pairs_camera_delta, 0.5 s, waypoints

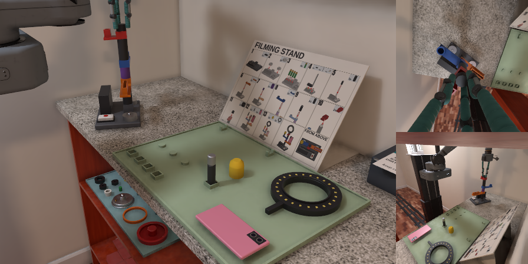R -251 -352 1171, 0 91 42, 100 0 -2, 31. Camera 1386, -1 -90 -43

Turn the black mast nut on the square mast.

position x=+0 y=+0 z=+1 rotation rx=+0.0 ry=-0.1 rz=+0.0 grip=+15
